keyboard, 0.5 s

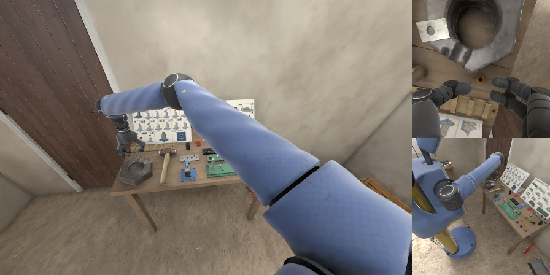R -471 636 641, -2 100 -1, -96 -2 -29, 35, tips 0 -29 159, 15 28 160, -15 28 160. Base. Head -14 38. Camera 1499, 0 62 78, 100 0 0

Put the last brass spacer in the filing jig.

> d2 f53 w8 x8 thumb 0 5 -2 index 0 -4 -2 middle 0 -3 -2
